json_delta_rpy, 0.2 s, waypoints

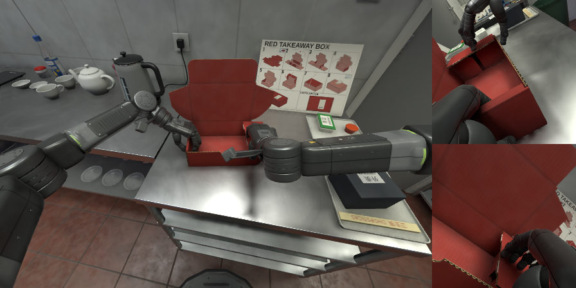R 516 -111 880, 36 0 -93, 93 0 36, 63, tips 15 10 125, 21 87 126, 4 89 126, -12 84 122, -28 85 109. L 545 98 819, -17 -16 -97, -4 99 -15, 3, tips 16 -37 122, 20 -55 124, 4 -55 124, -12 -56 121, -28 -57 109. Base. Head 0 38. Camera 150 2 1276, 69 0 -73, 1 -100 0

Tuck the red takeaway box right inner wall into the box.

{"right": {"position": {"x": -3.1, "y": -2.4, "z": 10.2}, "rotation": {"roll": 0.0, "pitch": 1.5, "yaw": -0.1}, "grip": 0.60, "thumb": {"thumb_x": -0.1, "thumb_y": 0.9, "thumb_z": 0.0}, "index": {"index_x": 0.0, "index_y": -4.0, "index_z": 0.0}, "middle": {"middle_x": -0.3, "middle_y": -5.7, "middle_z": -0.2}, "ring": {"ring_x": 0.0, "ring_y": -0.6, "ring_z": 0.0}, "little": {"little_x": -0.2, "little_y": 0.0, "little_z": -0.1}}, "left": {"position": {"x": -0.2, "y": -1.2, "z": -12.1}, "rotation": {"roll": 0.1, "pitch": 1.0, "yaw": 0.9}, "grip": 0.00, "thumb": {"thumb_x": 2.7, "thumb_y": -27.8, "thumb_z": -13.3}, "index": {"index_x": 0.0, "index_y": 15.3, "index_z": -7.2}, "middle": {"middle_x": 0.3, "middle_y": 6.0, "middle_z": -2.9}, "ring": {"ring_x": -0.2, "ring_y": 1.6, "ring_z": -0.9}, "little": {"little_x": 0.1, "little_y": 1.6, "little_z": -0.5}}, "base": {"forward": 0.0, "left": -0.1, "turn_left": -0.1}, "head": {"pan": 0.2, "tilt": 0.1}}
